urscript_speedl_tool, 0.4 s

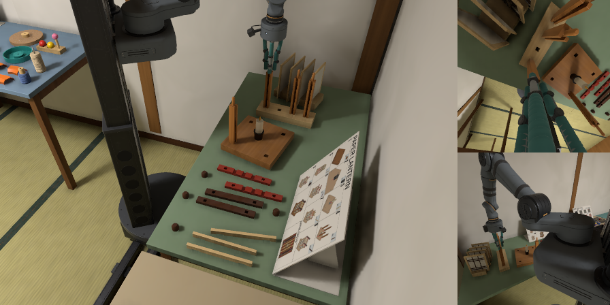R 173 773 1325, 0 100 0, 77 0 -64, 25. Base. Camera 999, 0 69 73, 100 0 0

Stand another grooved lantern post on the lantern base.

speedl(in_tool([0.000, -0.001, 0.001, 0.00, 0.00, -0.02]), a=5)
rq_move(254)
set_base([0.000, 0.000, 0.000])
